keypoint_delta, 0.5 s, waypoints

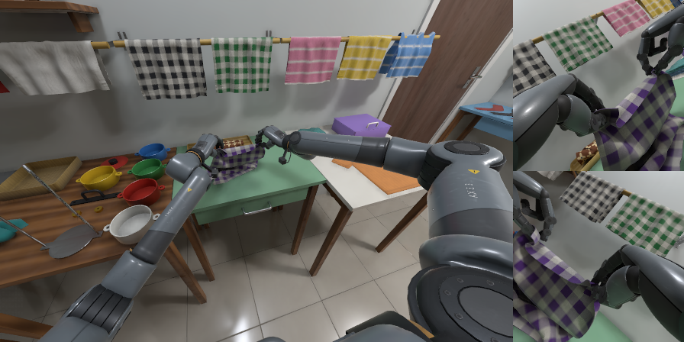R 15 391 653, -50 71 51, -49 -71 51, 0, tips 17 42 121, 24 56 124, 6 54 123, -14 43 57. L -152 388 597, 17 70 69, -18 71 -68, 0, tips 18 -44 122, 25 -59 125, 6 -55 123, -14 -43 56. Base. Head -17 40. Camera 1319, 0 64 77, 100 0 0

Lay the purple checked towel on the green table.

R523576421511516480508519482t503520491i499488495m500490495r500500500 L526578422501516480502520482t502481491i499513495m500509496r500501501 B500500500
